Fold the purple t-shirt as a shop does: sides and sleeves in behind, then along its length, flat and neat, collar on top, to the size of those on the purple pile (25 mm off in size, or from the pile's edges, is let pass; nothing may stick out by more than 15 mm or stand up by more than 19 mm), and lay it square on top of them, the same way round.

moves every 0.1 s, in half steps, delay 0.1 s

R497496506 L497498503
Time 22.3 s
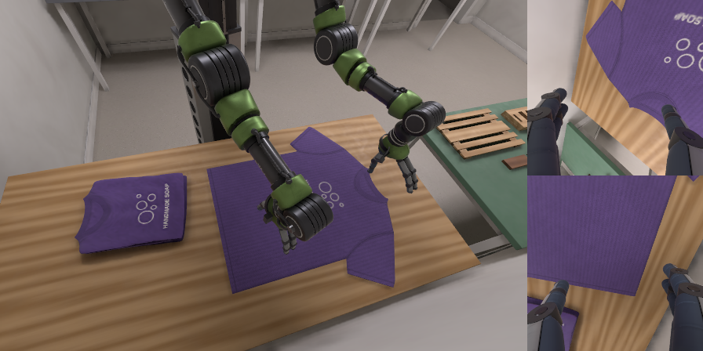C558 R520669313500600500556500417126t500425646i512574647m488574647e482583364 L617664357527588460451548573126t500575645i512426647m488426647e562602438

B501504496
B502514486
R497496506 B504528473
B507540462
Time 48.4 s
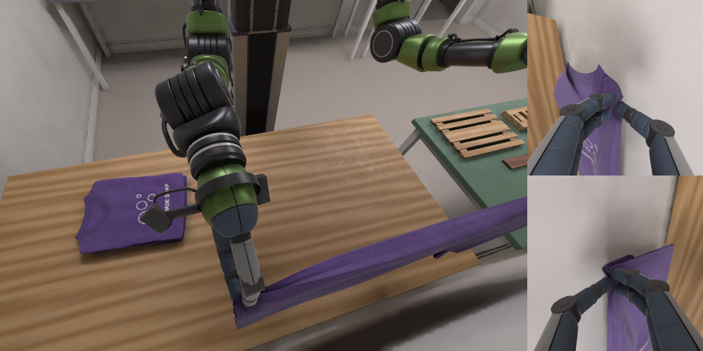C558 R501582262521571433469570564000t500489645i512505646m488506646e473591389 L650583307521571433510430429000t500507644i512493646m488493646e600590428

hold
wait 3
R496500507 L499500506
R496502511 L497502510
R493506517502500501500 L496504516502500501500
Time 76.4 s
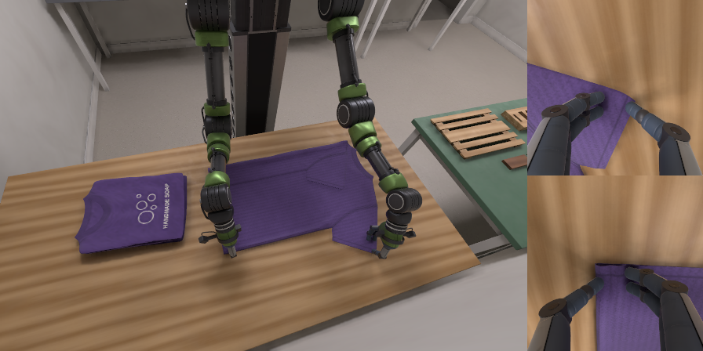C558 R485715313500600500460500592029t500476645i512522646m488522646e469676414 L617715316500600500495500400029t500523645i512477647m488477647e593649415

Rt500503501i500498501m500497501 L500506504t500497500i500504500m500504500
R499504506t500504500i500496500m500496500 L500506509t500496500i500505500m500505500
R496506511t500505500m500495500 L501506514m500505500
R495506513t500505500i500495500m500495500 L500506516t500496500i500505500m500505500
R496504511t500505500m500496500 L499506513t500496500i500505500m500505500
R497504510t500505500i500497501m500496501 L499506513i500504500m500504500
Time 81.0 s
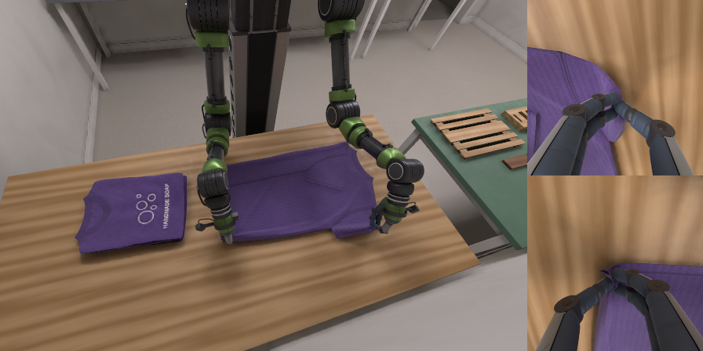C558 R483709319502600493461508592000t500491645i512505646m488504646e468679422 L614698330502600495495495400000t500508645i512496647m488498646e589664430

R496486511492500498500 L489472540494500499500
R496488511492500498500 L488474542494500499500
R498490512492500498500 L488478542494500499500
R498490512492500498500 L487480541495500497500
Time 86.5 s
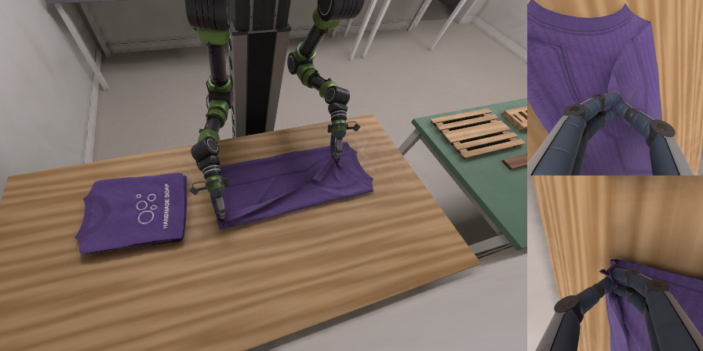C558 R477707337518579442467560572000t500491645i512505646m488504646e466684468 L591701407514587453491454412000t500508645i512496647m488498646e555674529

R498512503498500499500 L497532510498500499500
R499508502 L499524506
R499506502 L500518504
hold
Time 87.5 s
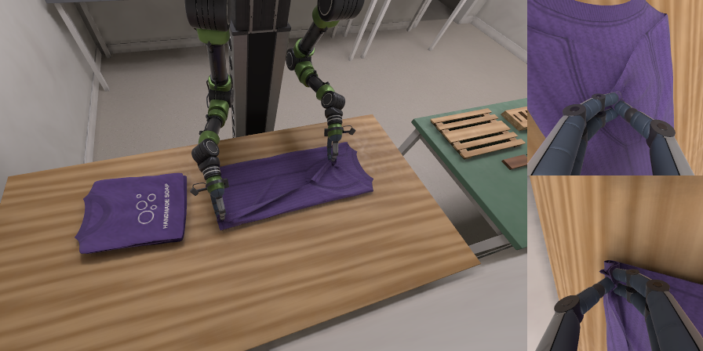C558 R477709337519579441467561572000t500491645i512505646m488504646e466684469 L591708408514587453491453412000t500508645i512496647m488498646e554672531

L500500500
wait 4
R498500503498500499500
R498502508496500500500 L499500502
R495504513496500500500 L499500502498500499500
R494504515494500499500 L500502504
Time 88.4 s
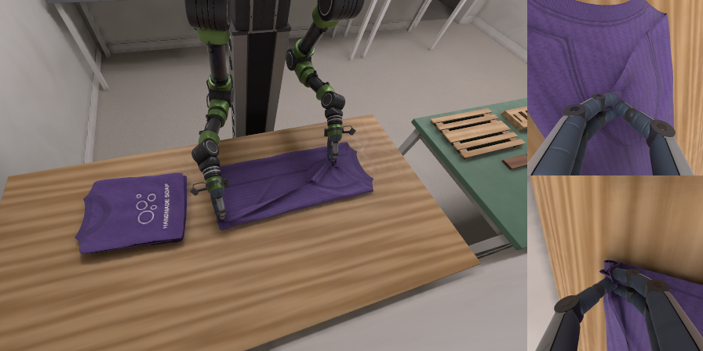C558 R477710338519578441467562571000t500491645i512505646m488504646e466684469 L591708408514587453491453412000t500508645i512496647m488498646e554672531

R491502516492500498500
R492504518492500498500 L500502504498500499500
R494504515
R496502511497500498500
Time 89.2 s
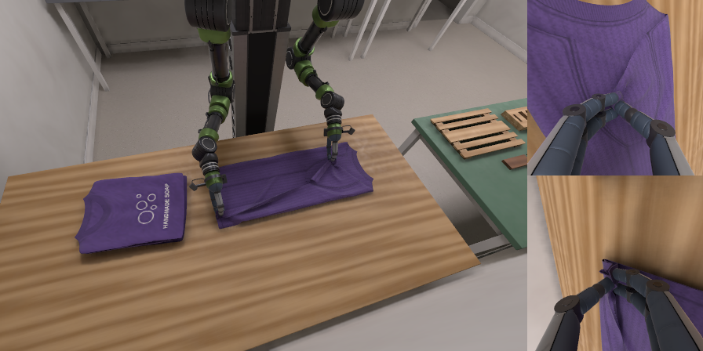C558 R475711342520574436468567568000t500491645i512505646m488504646e467683475 L591709409515586451491452413000t500508645i512496647m488498646e554672532

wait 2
R499498502502500501500t500530481i500478487m500478487 L499498502t500470481i500525486m500523486
R500498504503500502500t500519489i500488493m500489493 L497498505502500501500t500481489i500514492m500511492
R499498506505500503500t500498498i500506499m500507499 L498498508t500502498i500494498m500492499
R498498508508500502500t500485501i500518501m500519501 L497500510503500502500t500516500i500481499m500480500
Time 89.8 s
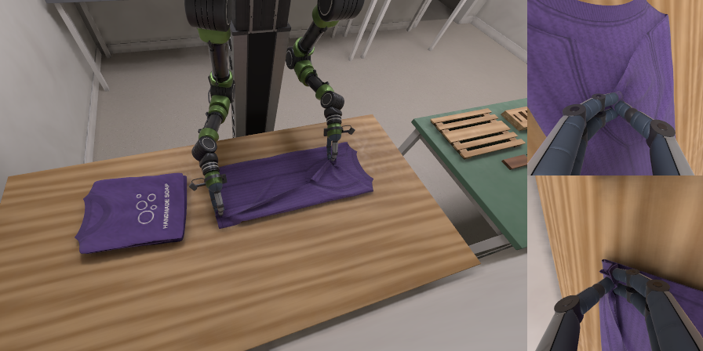C558 R475711342520575437468565568000t500492645i512506646m488505646e467683475 L590708409515586452491453412000t500508645i512495647m488497646e554671532

R497498510508500502500t500482501i500519501m500520501 L497500510t500519501i500480500m500478501
R496498511508500502500t500484501i500516501m500516501 L497498510503500502500t500517502i500483501m500482501
R497500514510500503500t500493500i500506500m500507500 L496498511506500501500t500507501i500493501m500492501
R495498518511500504500t500499500m500501500 L497498514508500502500t500501500m500498500
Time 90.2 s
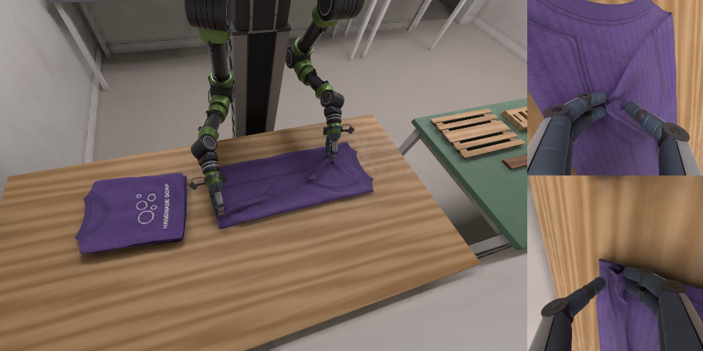C558 R475711344519578441467562571030t500476645i512523646m488523646e467683475 L590708411514587453491454412030t500524645i512477646m488478647e553671533

R494498519513500505500 L495500518510500503500t500499500
R492498523514500503500 L495498518510500503500i500501500m500501500
R494498524514500503500 L495498518508500502500
R494498524514500503500 L495498518508500502500
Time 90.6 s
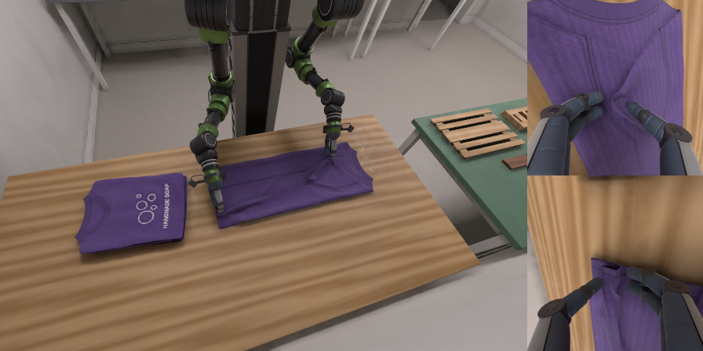C558 R474711347517583447465555576033t500475645i512524646m488524646e468682476 L589708413513590458492459409033t500525645i512475647m488475647e553671533

R495498522515500506500 L496498516510500503500
R495496518515500506500 L498496512510500503500
R495494513516500504500 L500494509508500502500
R497490510516500504500 L499492506508500502500
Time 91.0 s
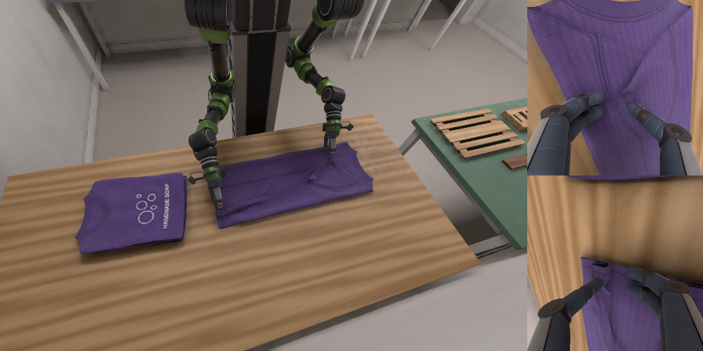C558 R472710352514588455464547581032t500475645i512524646m488524646e468682476 L588708416511592463493464407032t500525645i512476647m488476647e553671533

R498482508516500504500 L499486506508500502500
R498478508516500504500 L500482504508500502500
R496470507516500504500 L500476504505500503500
R497466505515500506500 L501474503505500503500
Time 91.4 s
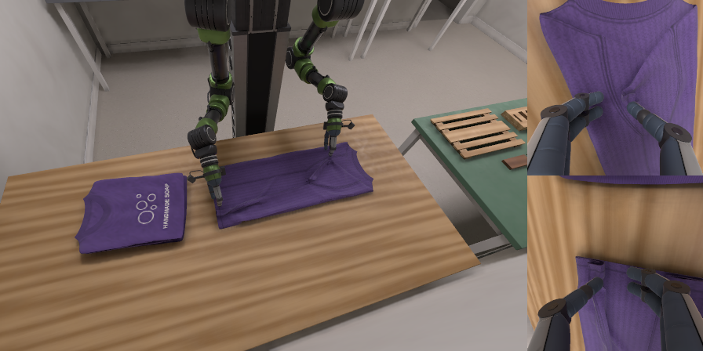C558 R472707354511593465463537585032t500475645i512524646m488524646e467684470 L588705418510594468493469405032t500525645i512476647m488476647e554672531

R500462504515500506500 L501470503506500501500
R501462503516500504500 L502470501506500501500
R501474503 L502478501
R499486502
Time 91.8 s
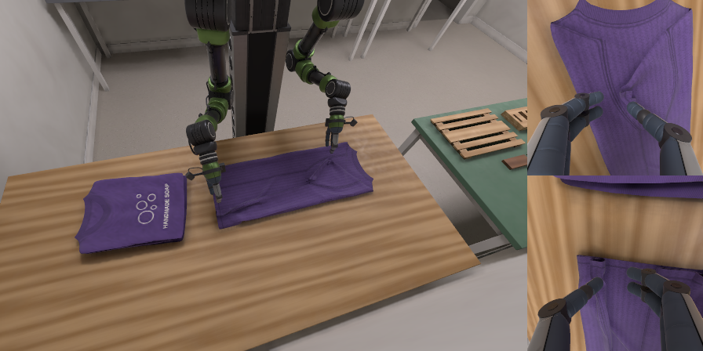C558 R471701354508596474462527588032t500475645i512524646m488524646e466684464 L588700418509596472493472404032t500525645i512476647m488476647e555674528

L499498502
hold
hold
R503500495503500502500 L502500492503504499500t500504500i500496500m500496500
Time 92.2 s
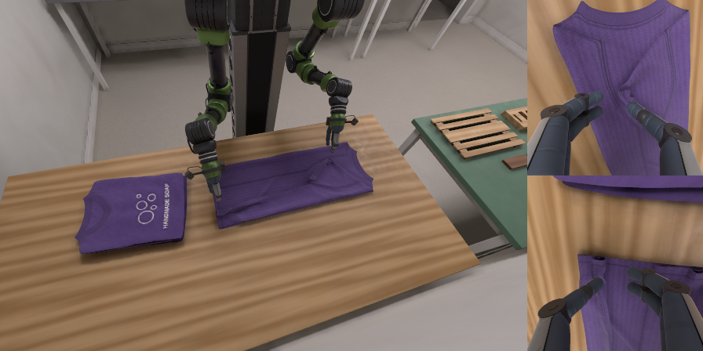C558 R471700355508597475462526589032t500475645i512524646m488524646e466685463 L588700418508596472494472404032t500525645i512476647m488476647e555674528

R505500487505500503500 L503500481504510500500t500513500i500488500m500488500
R507500479511500504500 L503500465507516499500t500516500i500484500m500484500
R510500474514500503500 L504500456512520500500
R512502470518500505500 L503500449513524498500
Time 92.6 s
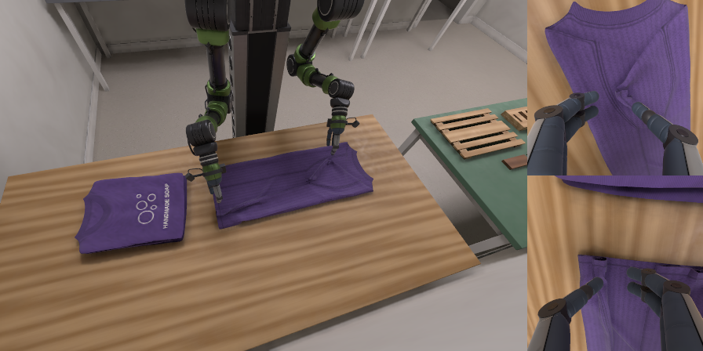C558 R472700353507597478461522589032t500475645i512524646m488524646e465685459 L589700415507596474489475404052t500535646i512467647m488467647e556677523

R510504469519500506500 L503500449513526498500
R509504471519500506500 L500500450513528498500
R508504473519500506500 L500500450514530499500
R507504474521500507500 L499502449514532499500
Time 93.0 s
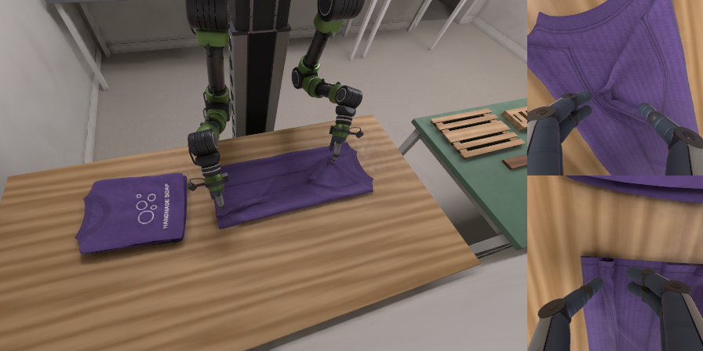C558 R474701347503599490461510591032t500475645i512524646m488524646e465685446 L589700406505598481473483405065t500541645i512460647m488460647e563682507

R506506476523500508500 L498504451514532499500
R506510476526500507500 L495508451513532501500
R504514480529500509500 L494512453515532502500
R503516481532500509500 L492520457512532502500
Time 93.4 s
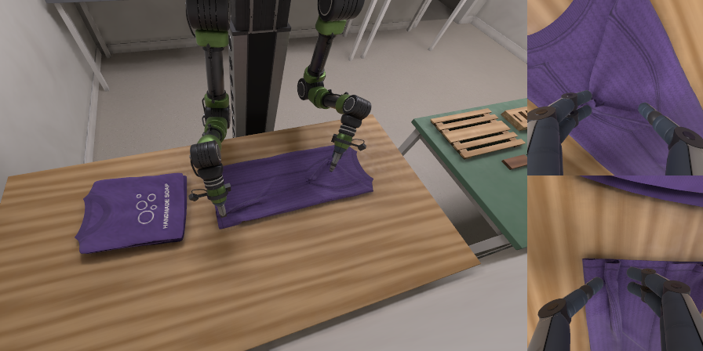C558 R475703342499600505461495592032t500475645i512524646m488524646e466683434 L589701396503599490454492411065t500541645i512460647m488460647e569685491

R503518483531500510500 L491528463512530502500
R501522489529500509500 L491536475511528501500
R500528496523500508500 L493538484510522503500
R498528503516500504500 L492534498506514501500
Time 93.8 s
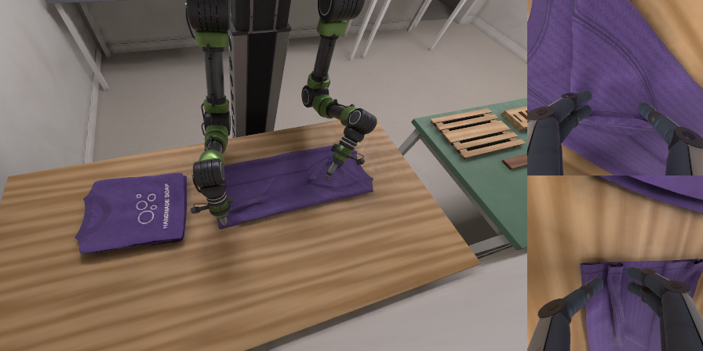C558 R475707339492596526462473588032t500475645i512524646m488524646e468679420 L587707389501600499436499423065t500541645i512460647m488460647e573685479

R498524508 L493524505
R498514508 L493514508500502500500
hold
hold
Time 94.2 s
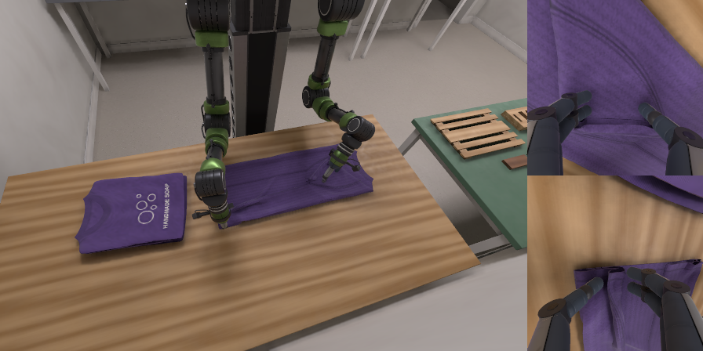C558 R475711340491594531462467587032t500475645i512524646m488524646e468679420 L586711389500600501433501426065t500541645i512460647m488460647e573685479

hold
R500498504 L498498503
R497498510 L493498508
R495498518 L488498514
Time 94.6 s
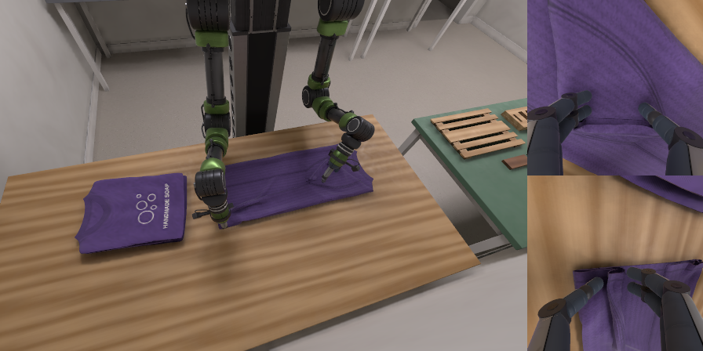C558 R475711340491595531462468587032t500475645i512524646m488524646e468679421 L586712389500600501433500426065t500541645i512460647m488460647e573685480

R493498521 L484500516
R494498524 L483500518
R494498524 L483500518
R495500522 L483498518
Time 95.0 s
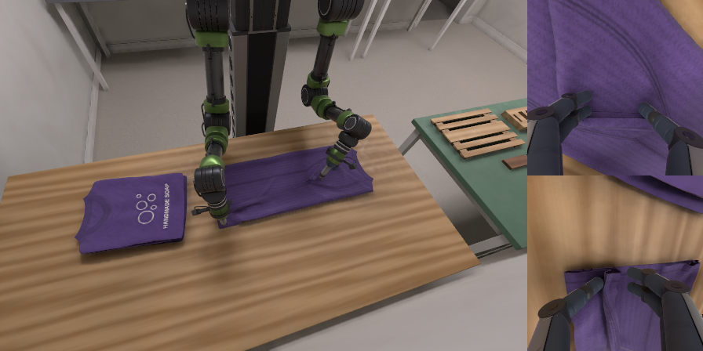C558 R474711344491595531462468587032t500475645i512524646m488524646e467680423 L583712391500600501433500426065t500541645i512460647m488460647e572685482

R495500522 L481500517
R492500523 L481498517
R492498523 L483498518
R492498523 L483500518
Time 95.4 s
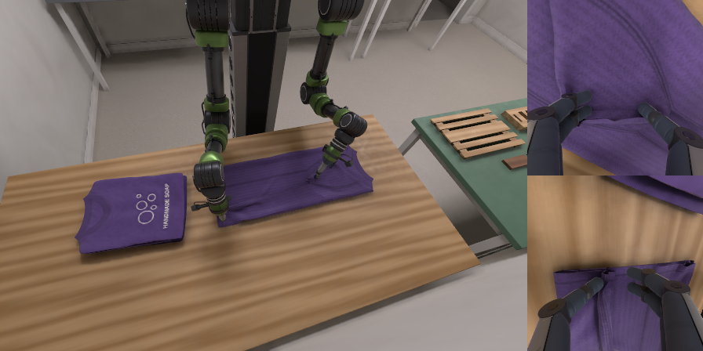C558 R473711348491595531462468587032t500475645i512524646m488524646e467681428 L579712395500600500433500426065t500541645i512460647m488460647e571685487

R495500522 L483500518
R495500522 L481500517
R495500522 L482500520
R495500522 L483500518
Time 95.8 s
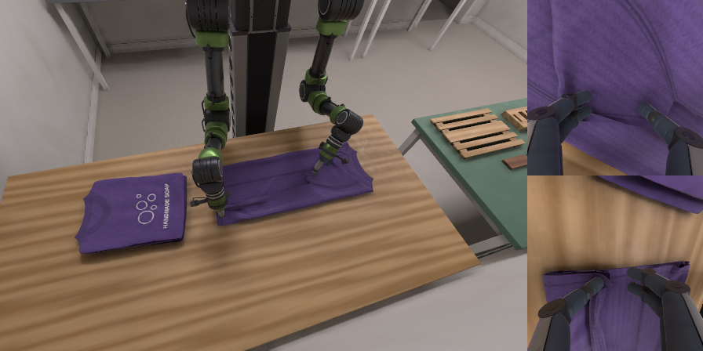C558 R472711351491595531462468587032t500475645i512524646m488524646e466682430 L577712397500600500433500426065t500541645i512460647m488460647e570685489

R494500519 L484498516
R496500516 L489498512
hold
hold
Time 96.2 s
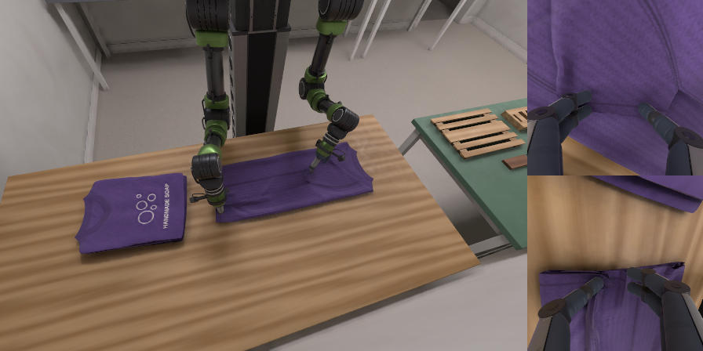C558 R471711355491595531462468587032t500475645i512524646m488524646e466683433 L574712400500600501433500426065t500541645i512460647m488460647e569685493

R500498500
hold
L499500502
R499500502 L497500505
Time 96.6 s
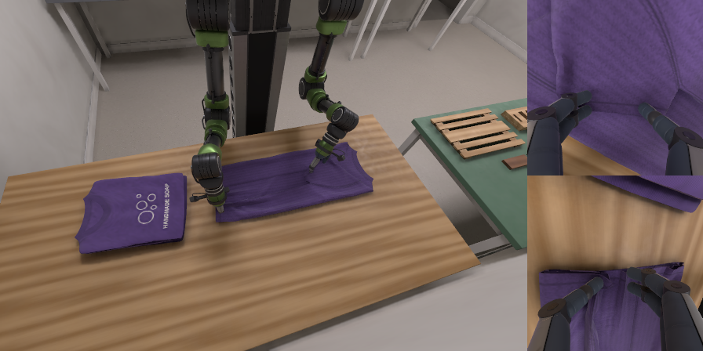C558 R471711355491595531462468587032t500475645i512524646m488524646e466683434 L574712400500600501433500426065t500541645i512460647m488460647e569685493

R499502502 L493500508
R499504502 L492498510
R501504503 L492498510
L492498510
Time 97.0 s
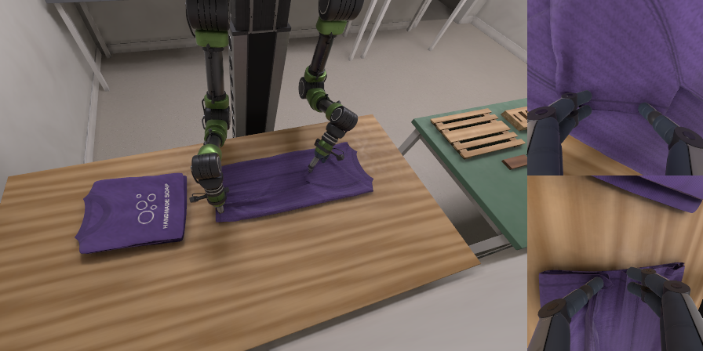C558 R470712355491595531462468587032t500475645i512524646m488524646e466683434 L573712401500600501433500426065t500541645i512460647m488460647e569685494

R500500500 L492498510
R501500498 L492498510
R503500495 L491498509
R504500493 L491498509
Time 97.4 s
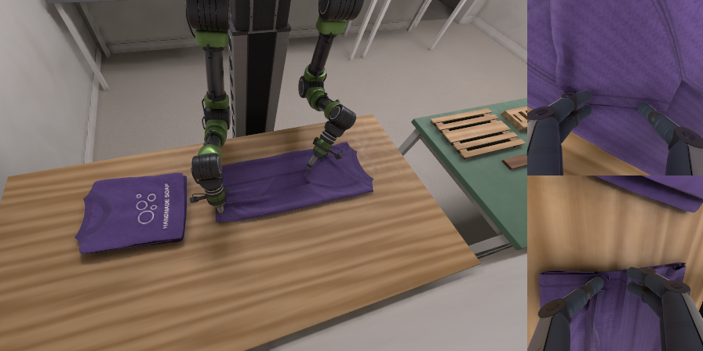C558 R471712354491595531462468587032t500475645i512524646m488524646e466683434 L571712403500600501433500426065t500541645i512460647m488460647e569685495

R503498490 L492498510
R504498489t500499501 L492498510
R503498486 L492498510
R504498484 L492498510
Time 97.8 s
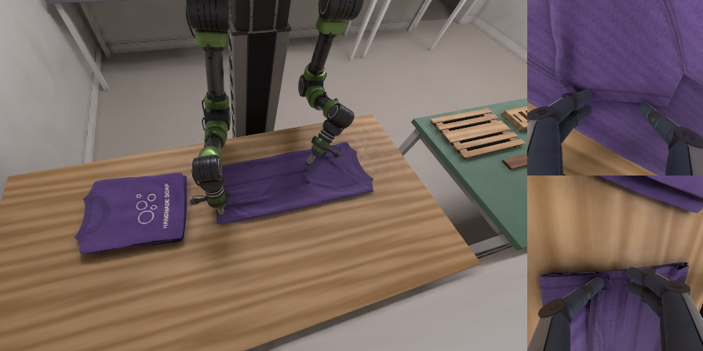C558 R471712353491595531462468587032t500475645i512524646m488524646e466682432 L570711404500600501433500426065t500541645i512460647m488460647e569684497

R504500484 L492498510
R505500482 L491498509
R505498482 L492496507
R505498487
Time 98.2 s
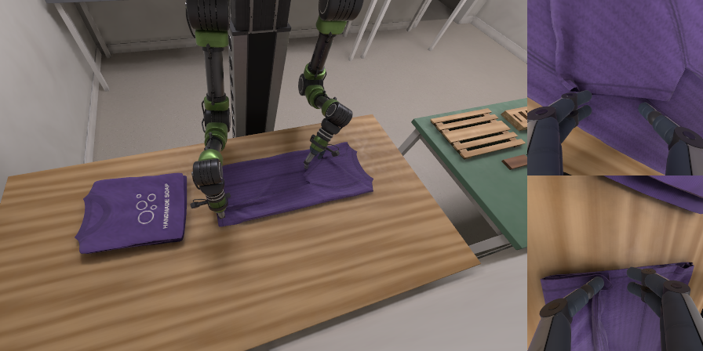C558 R472712349491595531462468587032t500476646i512524646m488524646e466681429 L568711405500600501433500426065t500541645i512460647m488460647e569684499

Rt500498500 L498498503
R500500500
hold
hold
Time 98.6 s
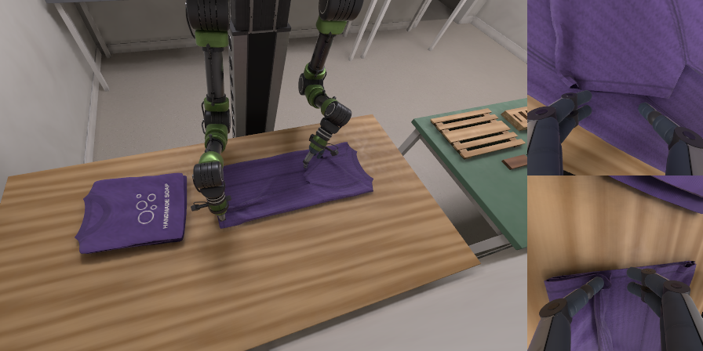C558 R473712348491595531462468587032t500475646i512524646m488524646e467681427 L568711406500600501433500426065t500541645i512460647m488460647e569684499

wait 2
R499490502 L499490502
R499476502e501482498 L499476502e499482497
R499458502e501464498 L500458500e499464497
R501442503t500501500e501450498 L502444501e500450496
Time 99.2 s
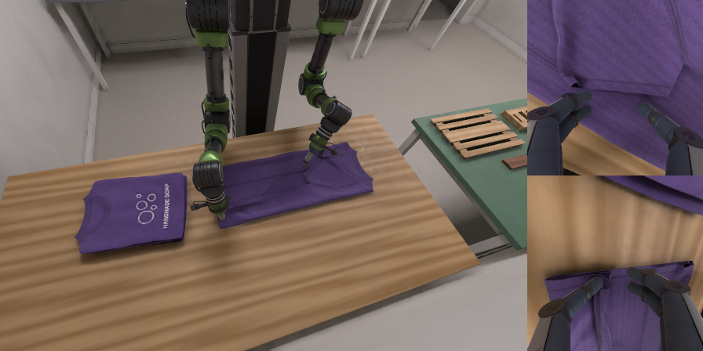C558 R472711348491595531462468587033t500474646i512524646m488524646e467680427 L568709406500600501433500426065t500541645i512460647m488460647e569684499

R501438503e501448498 L501440503e500450496
R501442503e502450497 L501442503e500450496
R501448503e501450498 L499448502e501452498
R500452500e500450500 L499452502e500452500
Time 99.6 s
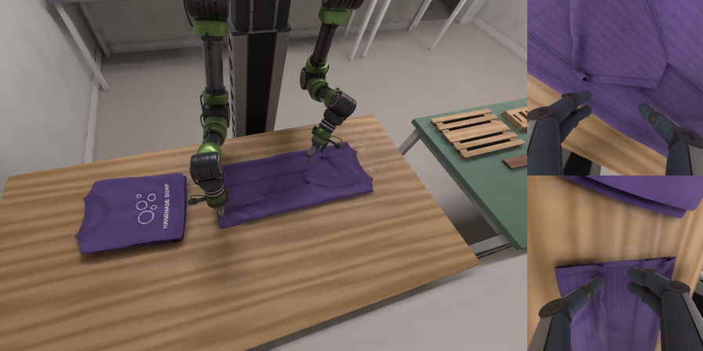C558 R472700348491595531462468587032t500475646i512524646m488524646e467671427 L568699406500600500433500426065t500541645i512460647m488460647e569674498

R500450500e500450500 L499452502e500450500
R499448502e500450500 L501450503e500450500
R501454503e501450503 L501454503e499450502
R501468503e500456504 L501468503e500454504
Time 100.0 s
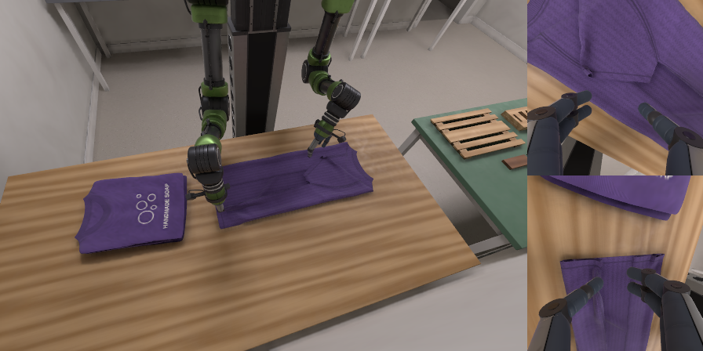C558 R472690348491595531462468587032t500475646i512524646m488524646e467660427 L568689406500600501433500426065t500541645i512460647m488460647e569663498

hold
hold
hold
hold
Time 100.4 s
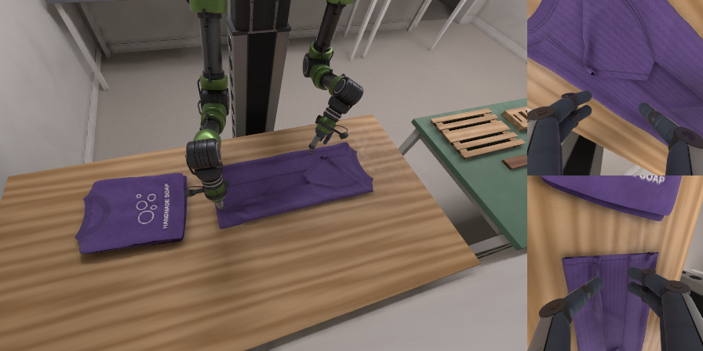C558 R473687348491595531462468587032t500475646i512524646m488524646e467656427 L568686406500600501433500426065t500541645i512460647m488460647e569659499

hold
hold
R501498503498496499500t500493500i500506500m500507500 Lt500493500i500507500m500507500
R502500501498492499500t500490500i500510500m500510500 L501498503500502500500t500488500i500512500m500512500
R504502500497486496500i500509500 L503498504t500488500i500512500m500512500
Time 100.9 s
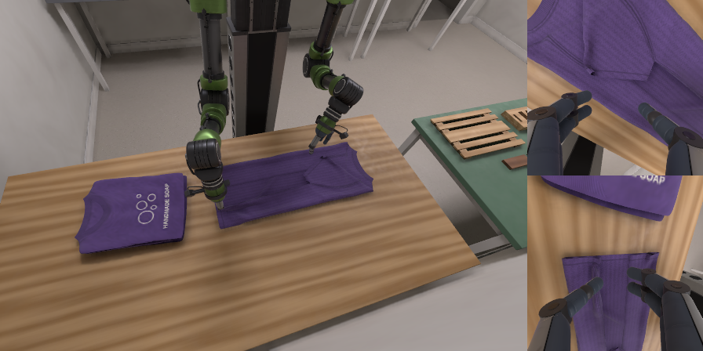C558 R473687348491595531461468587034t500474646i512525646m488525646e467657427 L568686406500600501433500426063t500540646i512461647m488461647e569660499

R507504499497482496500 L504500505500504500500t500496500i500503500m500503500
R509506500497478494500 L505500507500504500500t500491498i500507499m500507499
R509508500495474493500 L507502508500506500500t500496500i500504500m500504500
R511510501493468492500 L506502510498506499500t500492498i500507498m500507498
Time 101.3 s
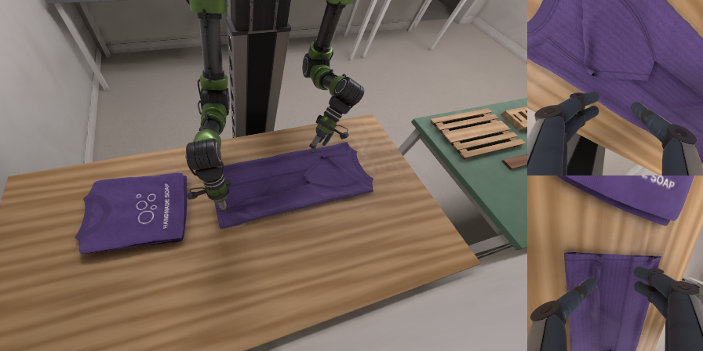C558 R474688347490595528450471582052t500465646i512534646m488534646e467657428 L568686406500600501431500427039t500528645i512472646m488472647e569660499

R513512501493464492500 L506502510498508499500t500482494i500515496m500516496
R513512501494462490500 L506502510500508500500t500496499i500503499m500503499
R513512501492460489500 L509502509500508500500t500505502i500497501m500497501
R513514501492460489500 L509502509500506500500i500493503
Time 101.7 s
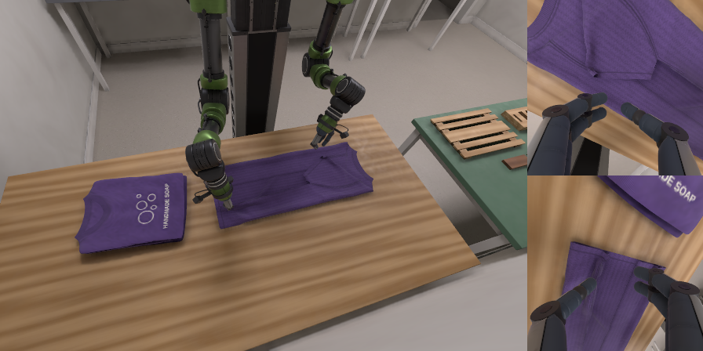C558 R476691347489597522434476571052t500465646i512534646m488534646e466657429 L569687408500600500428500430016t500515642i512482644m488483644e568659500

R515514502492460489500 L508502511500506500500i500496502
R515514502494460490500 L506502510500508500500
R515514502494460490500 L508502511500508500500
R515514502494462490500 L508502511500508500500
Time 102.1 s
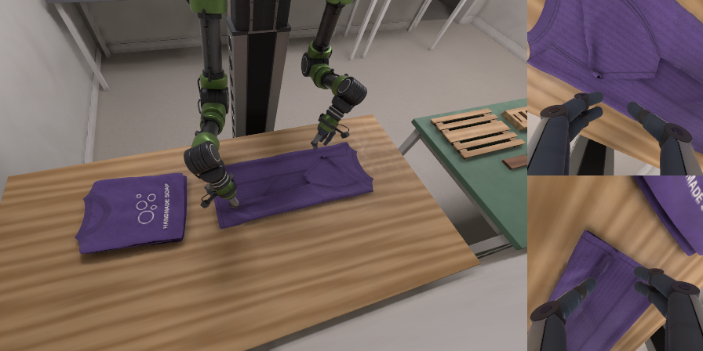C558 R479694346491599515415485550052t500465646i512534646m488534646e466657430 L571687409500600500425500434033t500525645i512475647m488476646e568659501

R515514502492462489500 L506504510500508500500
R514514503492460489500 L506504510498508499500
R514516503494460490500 L507504508498506499500
R514516503494460490500 L508502511500506500500
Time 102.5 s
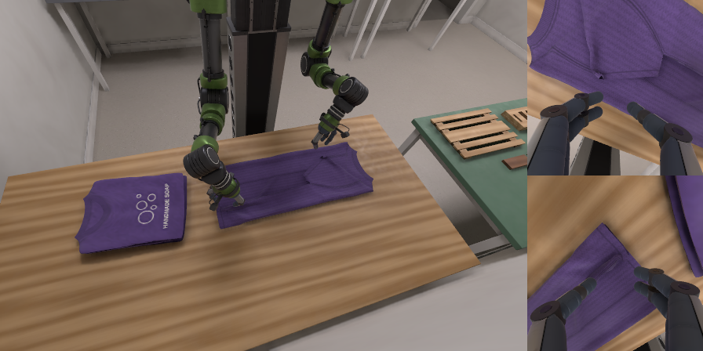C558 R481696346494599510405492530052t500465646i512534646m488534646e466658431 L572688411500600500422500438033t500525645i512475647m488476646e567659502

R514516503495460493500 L508502511500508500500
R516518504494460494500 L508504511500510500500
R518518505496460495500 L508504511500510500500
R519518506496460495500 L507504513500510500500
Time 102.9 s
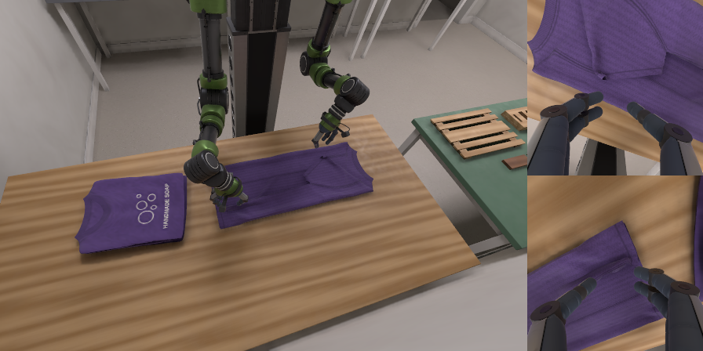C558 R484700346497600505400497505052t500465646i512534646m488534646e466657430 L573689412500600500419500441033t500525645i512475647m488476646e567659502

R519518506495458497500 L507504513500510500500
R518518505495458497500 L505506512500510500500
R513518505497460498500 L507506513500512500500
R509520505497468498500 L508508518500516500500
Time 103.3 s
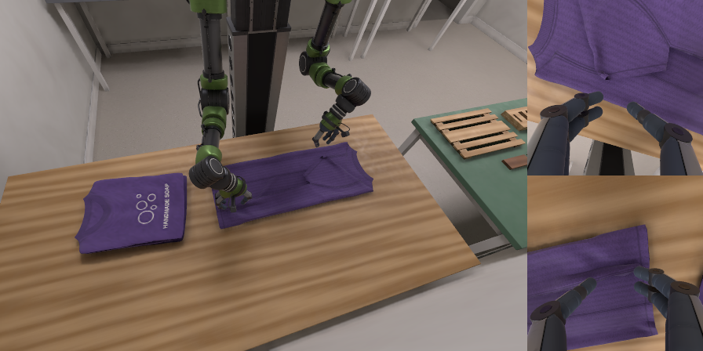C558 R488703347499600501402499479052t500465646i512534646m488534646e467657428 L575690414500600499415500447033t500525645i512475647m488476646e566659503

R503522506498476499500 L511510522500520500500
R499524511498486499500 L513512526500524500500
R496524516 L517510528500524500500
R493524521 L516508525500520500500
